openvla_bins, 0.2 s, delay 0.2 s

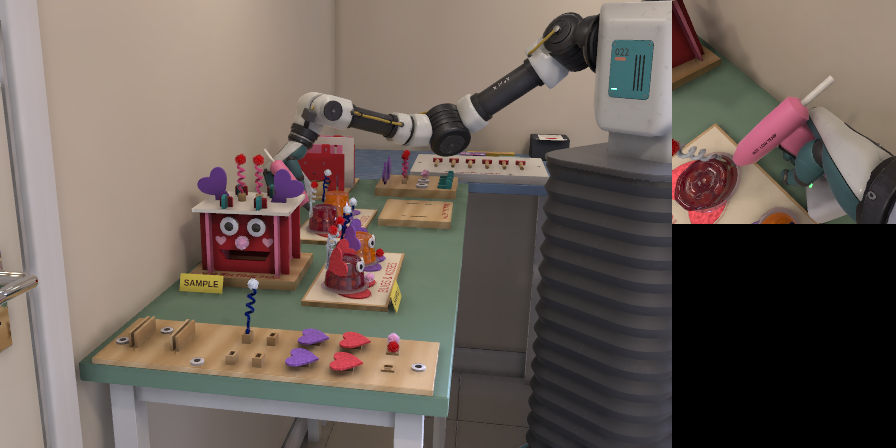R -107 -46 1606, 21 98 -1, -98 21 -3, 0, tips -5 17 122, 19 32 89, 5 32 90, -8 24 73, -18 26 87. Base. Camera 434, 0 -96 -27

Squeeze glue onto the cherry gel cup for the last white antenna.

128 128 128 128 128 128 0 128 128 128 128 128 128 128 128 128 128 128 128 128 128 128 128 128 128
